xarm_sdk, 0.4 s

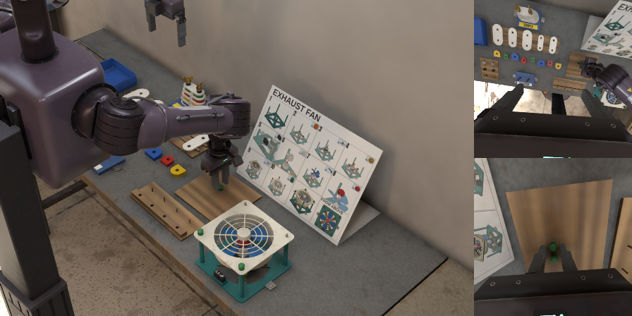R 504 -83 36, 0 0 -100, -100 8 0, 26. L 511 116 467, 0 0 -100, 0 -100 0, 110. Base. Camera -576 -1173 1452, 55 52 -65, 68 -73 -1
right.set_servo_cartesian([503.5, -83.5, 36.5, -180.0, 0.1, -94.4])
right.set_gripper_position(201)
left.set_servo_cartesian([510.5, 115.8, 466.8, -180.0, 0.0, 0.0])
left.set_gripper_position(850)
base.move(0.0, 0.0, 0.0)

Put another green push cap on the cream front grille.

right.set_servo_cartesian([502.6, -82.9, 24.2, -179.9, 0.1, -94.4])
left.set_servo_cartesian([510.6, 116.0, 466.7, -179.9, 0.0, 0.0])
base.move(-0.1, -0.1, 0.0)
